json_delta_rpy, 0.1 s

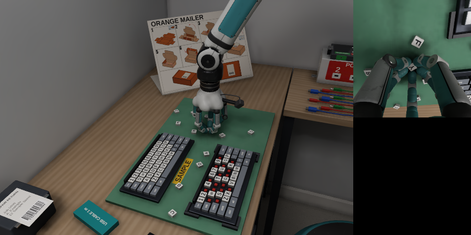R 609 140 25, 0 0 -100, 82 57 0, 18, tips 0 -17 146, 16 -5 146, 10 14 146, -10 13 146, -16 -5 147. Camera 269 909 625, 43 -71 -55, -87 -49 -4

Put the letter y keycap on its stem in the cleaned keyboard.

{"arm": {"grip": 0.10}}
